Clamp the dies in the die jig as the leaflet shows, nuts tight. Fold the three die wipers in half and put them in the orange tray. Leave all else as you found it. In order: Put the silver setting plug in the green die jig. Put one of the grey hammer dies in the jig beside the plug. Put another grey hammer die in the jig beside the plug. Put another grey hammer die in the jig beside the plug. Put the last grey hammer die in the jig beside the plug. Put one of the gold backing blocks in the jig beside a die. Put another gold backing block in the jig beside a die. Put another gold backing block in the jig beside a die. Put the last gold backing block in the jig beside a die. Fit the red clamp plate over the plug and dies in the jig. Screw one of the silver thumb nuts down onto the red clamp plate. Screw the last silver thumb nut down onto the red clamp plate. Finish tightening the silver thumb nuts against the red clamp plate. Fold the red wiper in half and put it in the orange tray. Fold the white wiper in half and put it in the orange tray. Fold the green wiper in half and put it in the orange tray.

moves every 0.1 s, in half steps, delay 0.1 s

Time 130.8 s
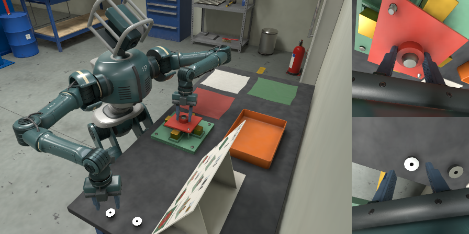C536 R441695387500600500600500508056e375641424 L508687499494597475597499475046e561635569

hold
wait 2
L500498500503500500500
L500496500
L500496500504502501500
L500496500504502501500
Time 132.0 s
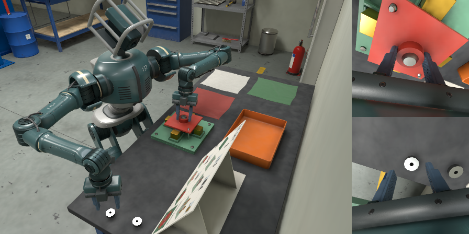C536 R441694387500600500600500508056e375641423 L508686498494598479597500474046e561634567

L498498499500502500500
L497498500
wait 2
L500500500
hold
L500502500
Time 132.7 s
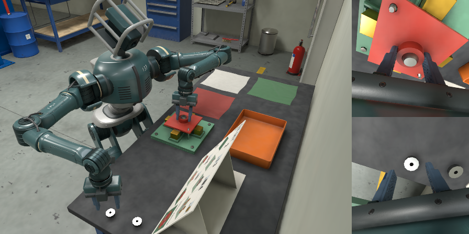C536 R441694387500600500600500508056e375641423 L508687498494598479596500474046e561634567

L500502500
L499504502
hold
L500502500
L500502500
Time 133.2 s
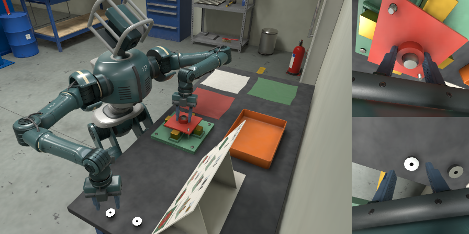C536 R441694387500600500600500508056e375641423 L508688499494598479596500473046e561635567

L500504500
hold
L500506500500500500500
L500498500
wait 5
L500500500500500500520
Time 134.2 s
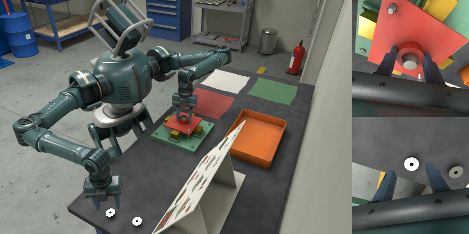C536 R441694387500600500600500508056e375641423 L508688498494598479596500473046e561635567

hold
hold
hold
hold
hold
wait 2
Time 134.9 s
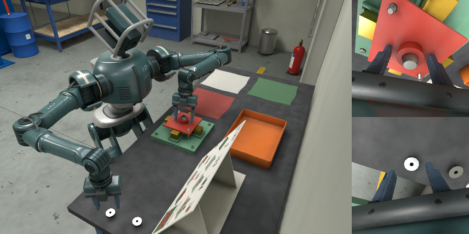C536 R441694387500600500600500508056e375641423 L508688498494598479596500473066e561635567

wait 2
L499480502500500500484
L500456507
L507436523501500498500
L519432544504502498500
L531448569504504498500
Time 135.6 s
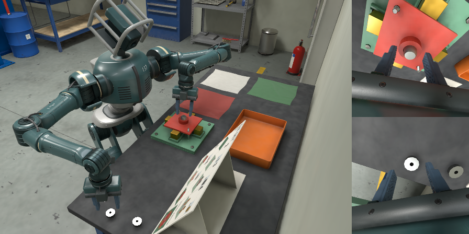C536 R441694387500600500600500508056e375641423 L509678502495598480596500473050e560632569

L539472585506508499500
L544488594507510498500
L547494593507510498500
L549498595507510498500
L549500595506510499500
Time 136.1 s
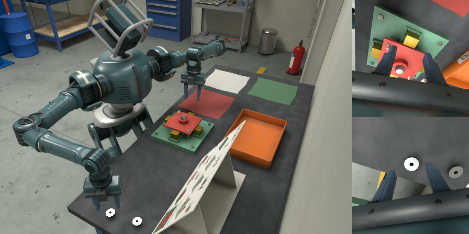C536 R441694387500600500600500508056e375641423 L521672527495599485594499465050e556637601

L550502593506508499500
L551504591506508499500
L550506593506508499500
L550508593506508499500
L552508594504508498500e427542570
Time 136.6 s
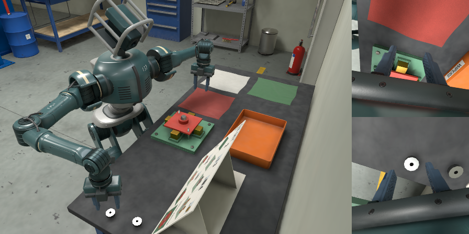C536 R441694387500600500600500508056e375641424 L533673548495599488591500459050e543645622

L553510593504508498500e430544560
L551514591504506498500e426528554
L551516591506506499500e423500552
L550518593506506499500e421482548
L550520590504506498500e425470539
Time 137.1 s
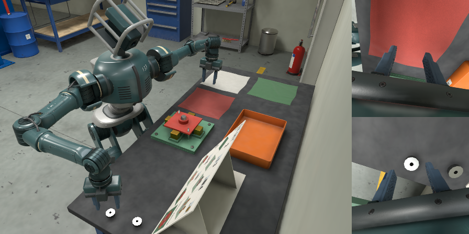C536 R441694387500600500600500508056e375640423 L547676572495599491588500453050e524653639

L546520582502504497500e434460530
Re500500500 L540518570502504497500e447456520
L530514553e464462511
L522512537501502498500e475468506
L511506518e489482502
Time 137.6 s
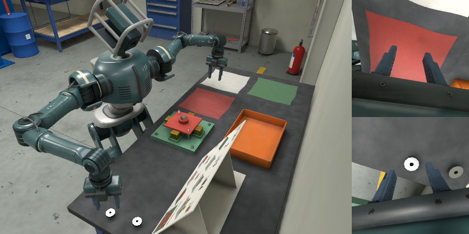C536 R441694387500600500600500508056e375641423 L557680589496600492587500450050e508643646

L502502507e494492501
hold
L500500500
hold
R501506498500502500500
R502512497500504500500
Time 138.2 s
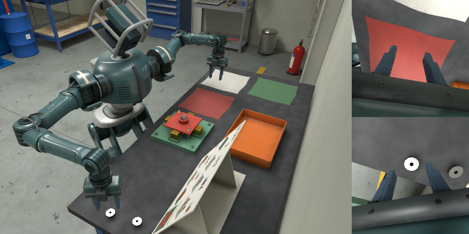C536 R441694387500600500600500508056e375641423 L558681591496600492587499450050e506641646

R501520496500504500500
R501526496500504500500
R502530497500504500500
R501530498
R501526498
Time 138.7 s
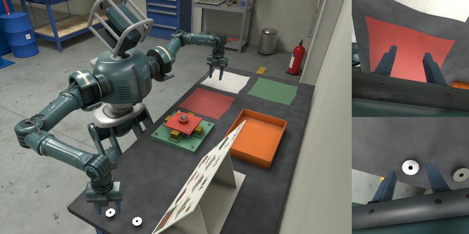C536 R441701386500600500600500504056e376643423 L558681591496600492587499450050e506641646

R500522500
R500516500
R500512500
hold
hold
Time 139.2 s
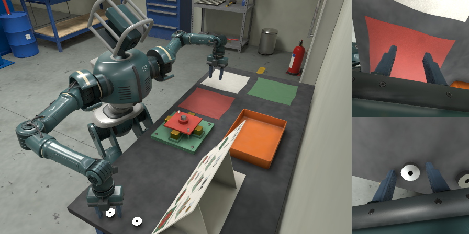C536 R441705386500600500600500504056e376644423 L558681591496600492587499450050e506641646

hold
R500500500500500500460
R500500500500500500460
R500500500500500500460
R500500500500500500460
R500500500500500500462
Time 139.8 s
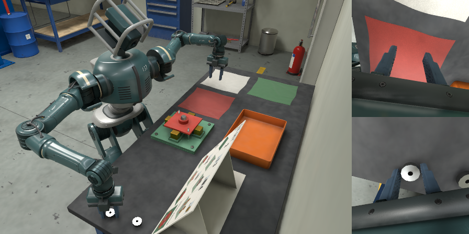C536 R441705386500600500600500504032e376644423 L558681591496600492587499450050e506641646

hold
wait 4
R502480501500498500500
R503458502500494500500
R510432510500486500500
R516420519502478501500
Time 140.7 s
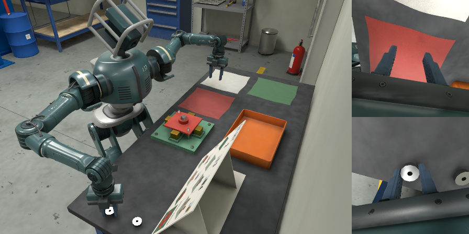C536 R441700386500600500600500507031e376642423 L558681591496600492587499450050e506641646

R529428537502472501500
R542446554500468500500e520474497
R552464567500468500500e525478497
R557470573500468500500e531482496
R558476576500470500500e536486495
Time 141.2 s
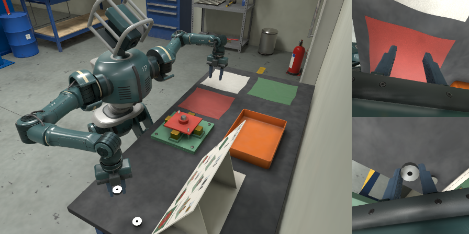C536 R451685399500600500594500534031e382636422 L558681591496600492587499450050e506641646

R559480577500470500500e541486496
R560484580503472500500e545486497
R560486580503472500500
R558486579500470500500
R558488579500470500500
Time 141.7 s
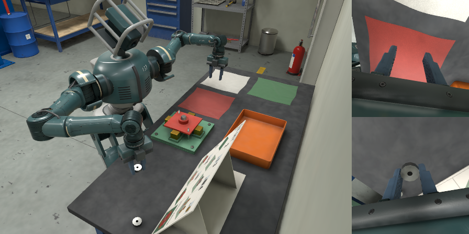C536 R465680417500600500583500555031e391633421 L558681591496600492587499450050e506641646

R560490580500470500500
R560492580501470498500
R560494580501468498500
R559492577500468500500e569486515
R559494577500468500500e573484520
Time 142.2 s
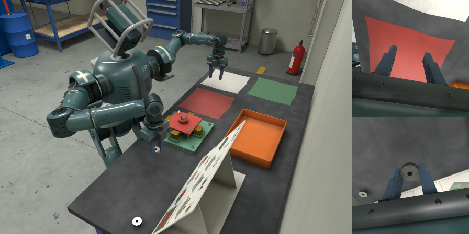C536 R483678440500600500562500578031e412630423 L558681591496600492587499450050e506641646

R560494580500470500500
R560494580500468500500
R560496580500468500500
R558496579501468498500
R557496581501466498500
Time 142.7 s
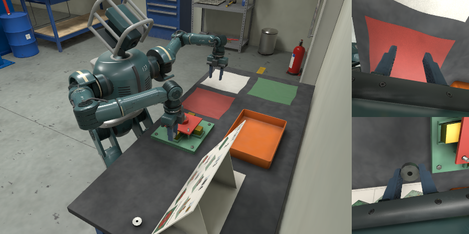C536 R497676459499600500540501592031e429628429 L558681591496600492587499450050e506641646

R554498578500466500500
R552504574500466500500
R541510561501470498500
R531518546501474498500
R518526526500482500500
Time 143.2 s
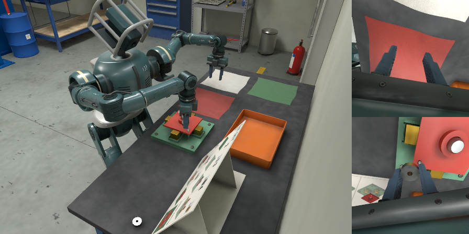C536 R511677478499600500511500599031e446629441 L558681591496600492587499450050e506641646

R507528510500488500500
R500518500
hold
hold
hold
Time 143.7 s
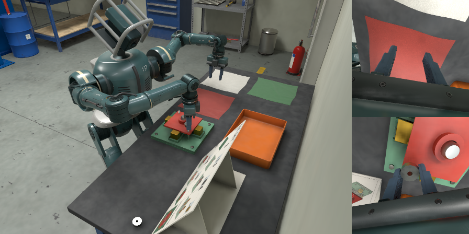C536 R513682481500600500501500600031e449632442 L558681591496600492587499450050e506641646

R500502500
R500504500498500499500
R499506502e497492500
R499506502e502496501
R500506500
R500506500
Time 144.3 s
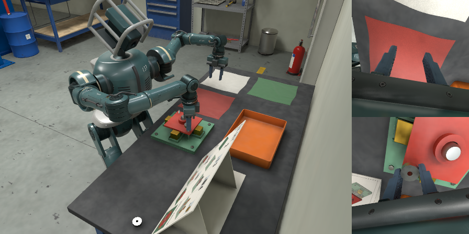C536 R513683481500600500501500600031e449631442 L558681591496600492587499450050e506641646

R500506500
R500504500
R500504500
R500504500
R500506500
R500500500
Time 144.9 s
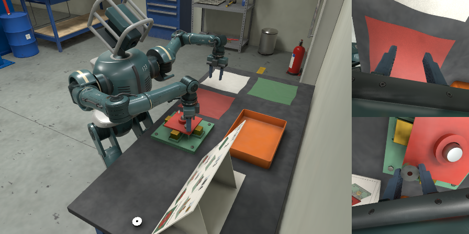C536 R513684481500600500501500600031e449632442 L558681591496600492587499450050e506641646

hold
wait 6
R500502500500506500500
R500504500500538500500
R500504500500574500500
R501504498500592500500
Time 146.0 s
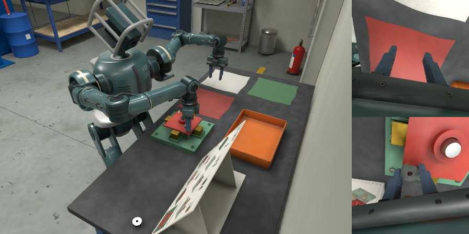C536 R513684482500600500519500598031e449632442 L558681591496600492587499450050e506641646

R501504498501596498500
R500504500501598498500
R498504499501598498500
R500504500501596498500
R500504500503596500500
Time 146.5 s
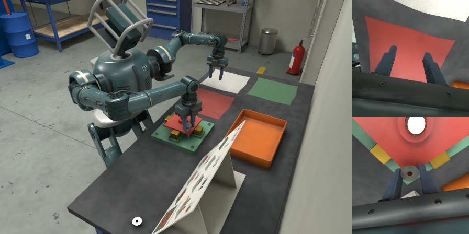C536 R513684481501600499591500541031e449629443 L558681591496600492587499450050e506641646

R500504500502596501500
R500504500500596500500
R500504500500596500500
R500502500501596498500
R500502500501596498500
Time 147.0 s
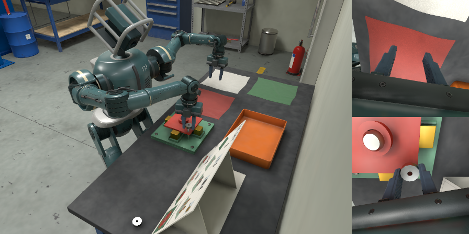C536 R513684481500600500590500456031e449627443 L558681591496600492587499450050e506641646

R500504500501596498500
R500504500501596498500
R500502500500596500500
R500502500500596500500
R500504500500596500500
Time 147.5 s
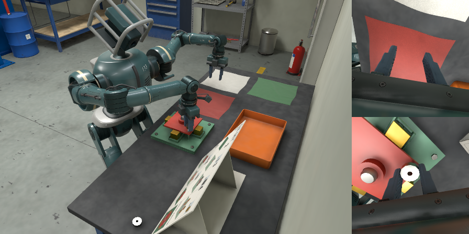C536 R513684482500600500533500406031e448624444 L558681591496600492587499450050e506641646

R500504500501596498500
R500502500501596498500
R500504500500594500500
R500504500500596500500
R500502500501596498500
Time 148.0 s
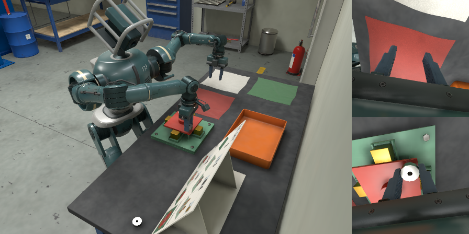C536 R513684482500600500449500414031e448620445 L558681591496600492587499450050e506641646

R500502500501596498500
R501504498500596500500
R500504500500596500500
R500504500498596499500
R500502500501596498500
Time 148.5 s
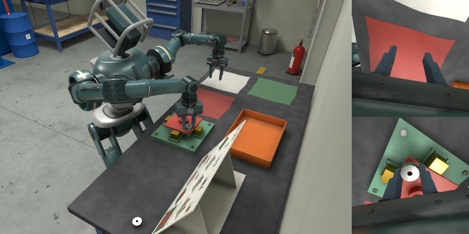C536 R513684481500600500401500484031e448616447 L558681591496600492587499450050e506641646

R501502498501596498500
R501504498501590498500
R500504500500556500500
R500504500500522500500
hold
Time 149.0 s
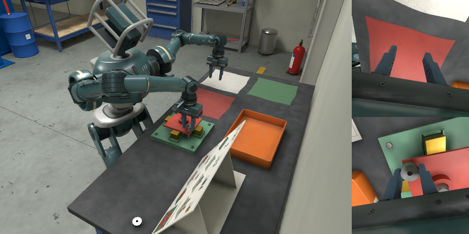C536 R513684481500600500414500550031e447611450 L558681591496600492587499450050e506641646

hold
R500502500
hold
R500500500
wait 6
R502498501
hold
R500498500
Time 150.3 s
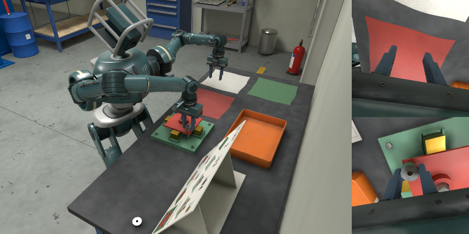C536 R513684481500600500414500551031e447611450 L558681591496600492587499450050e506641646

hold
R500498500
R500498500
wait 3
R500496500
R500494500
R500494500
R500496500500492500500
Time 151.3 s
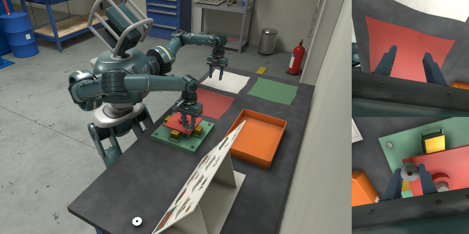C536 R513683481500600500414500551031e447610450 L558681591496600492587499450050e506641646

R500496500499456502500
R500498500499414502500
R502500501499394502500
R500502500499390502500
R500500500499390502500
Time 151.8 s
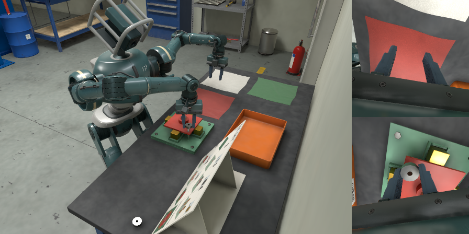C536 R513683481500600499402500482031e447615448 L558681591496600492587499450050e506641646

R500500500499390502500
R500500500499390502500
R500500500499390502500
R499500502502390501500
R499500502502388501500
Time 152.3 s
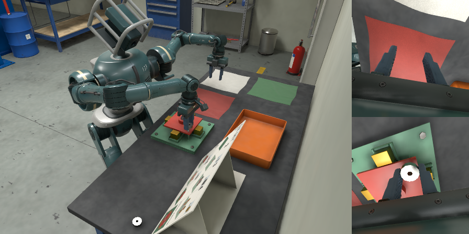C536 R513683481500600499453499412031e448620445 L558681591496600492587499450050e506641646

R500500500499388502500
R500500500497390500500
R502500501499390502500
R500500500499390502500
R500500500500390500500
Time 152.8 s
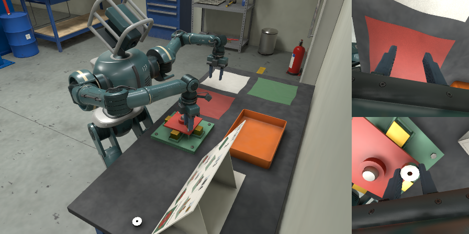C536 R513683481500600499550500413031e449625444 L558681591496600492587499450050e506641646

R500500500502390501500
R500500500500388503500
R500500500499388502500e504508501
R499500502499390502500
R500500500499390502500
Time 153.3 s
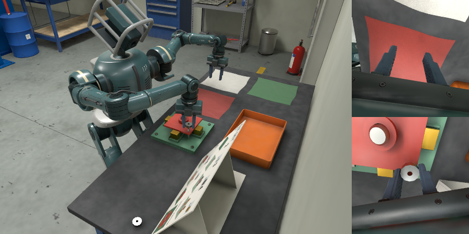C536 R513683481500600500600500496031e449629443 L558681591496600492587499450050e506641646

R500500500500390500500
R500500500500390500500
R500500500499388502500
R500500500499388502500
R502500501499388502500
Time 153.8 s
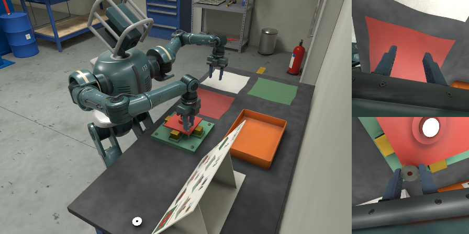C536 R513683481500600500548500588031e450633442 L558681591496600492587499450050e506640646

R500498500499398502500
R500498500500434500500
R500500500500474500500
hold
hold
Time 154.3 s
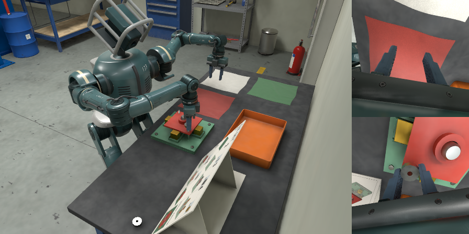C536 R513683481500600500501500600031e450634442 L558681591496600492587499450050e506640646

hold
R502502501
R503504500
R503504500
hold
R500504500
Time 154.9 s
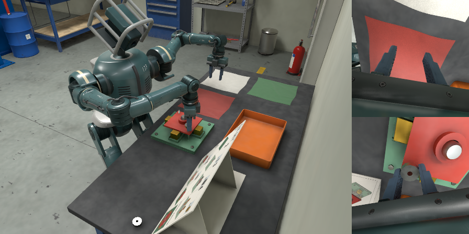C536 R513683481500600500501500600031e450635442 L558681591496600492587499450050e506640646

hold
R500504500
R500504500
R500506500
R499506502
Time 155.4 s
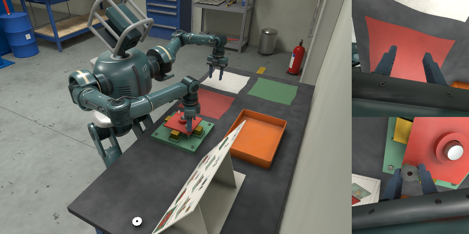C536 R514685481500600500501500600031e450635442 L558681591496600492587499450050e506640646

R497506500502498501500
R497504500
R500500500500500500500
hold
hold
hold
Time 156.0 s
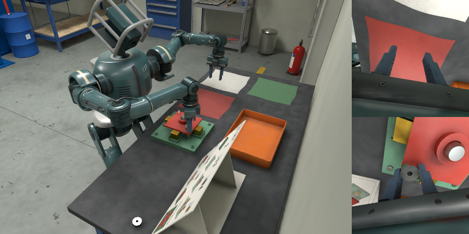C536 R514685481500600500501500600031e450636442 L558681591496600492587499450050e506640646

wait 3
R497500500502528501500
R498502499502566501500
R497504498500590500500
R496504499500596500500
R496504499501596498500
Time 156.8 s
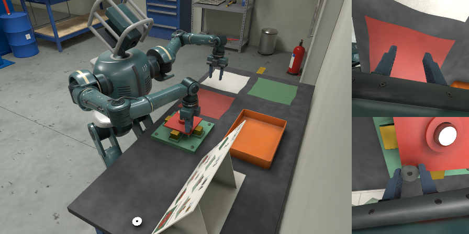C536 R513686481500600500554500584031e450635442 L558681591496600492587499450050e506640646

R496504499503596500500
R494502501502594501500
R494502501502594501500
R496502502500596500500
R494504501500596500500
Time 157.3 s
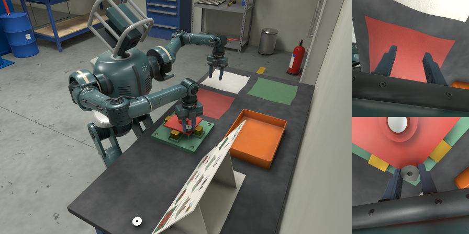C536 R513687481500600500599500513031e449634441 L558681591496600492587499450050e506640646

R495502504500596500500
R495502504502596501500
R495502504502596501500
R496504505501594498500
R496502505501596498500
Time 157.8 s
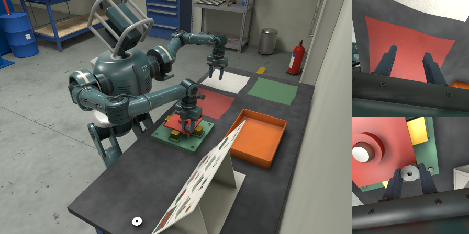C536 R512687481500600500579500439031e449632441 L558681591496600492587499450050e506640646

R495502506500596500500
R498502506500596500500
R498504506500596500500
R498504506501596498500
R498504506501594498500
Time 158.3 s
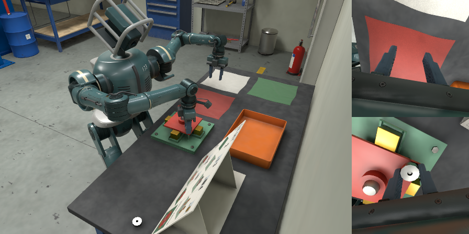C536 R512687481500600500504500400031e449630442 L558681591496600492587499450050e506640646

R501504506500596500500
R501504506502596501500
R502504504503596500500
R502504504501596498500
R502504504501596498500
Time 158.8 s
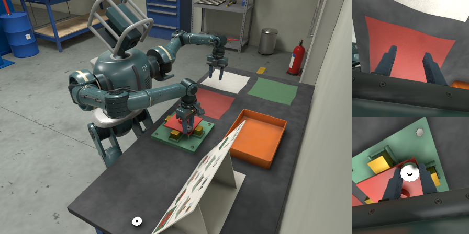C536 R512688482500600500420500440031e449627443 L558681591496600492587499450050e506640646

R503504502501596498500
R502504501501596498500
R503504500501596498500
R503504500501596498500
R503504500501596498500
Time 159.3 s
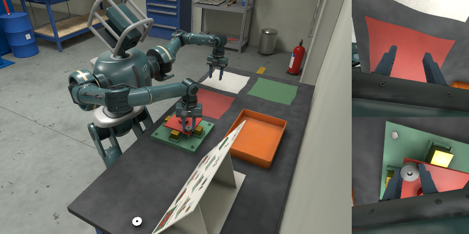C536 R513688482499600500401499514031e449624445 L558681591496600492587499450050e506640646

R501504498501596498500
R501504498501596498500
R500506507503590500500
R500502497500566497500
R499502494498534499500
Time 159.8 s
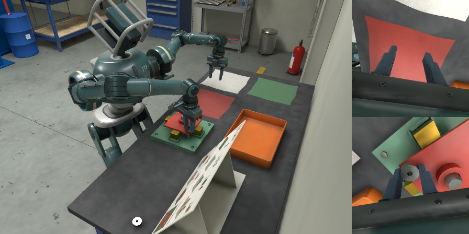C536 R513688482500600501447499585031e449607455 L558681591496600492587499450050e506640646

R499502494497510500500
hold
R500500500500500500500
hold
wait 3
R500500500500500500511
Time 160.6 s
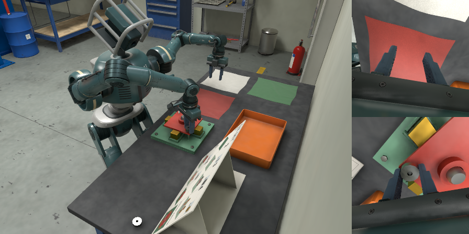C536 R513688482500600501451499587031e449604458 L558681591496600492587499450050e506640646

hold
hold
hold
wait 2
R500500497497458500500
R498502496494416501500
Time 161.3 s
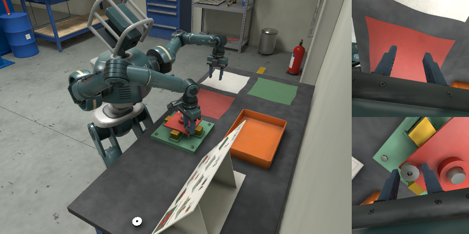C536 R513688482500600501449499586042e449605457 L558681591496600492587499450050e506640646

R497502498496398502500
R498502499499396502500
R498500499499396502500
R498500499499398502500
R499500502499398502500
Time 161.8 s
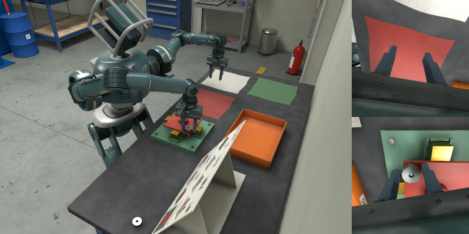C536 R513688481500600499402500520042e448610452 L558681591496600492587499450050e506640646

R499502502500398503500
R498502499499398502500
R498500499499396502500
R499500502499396502500
R500500500499398502500
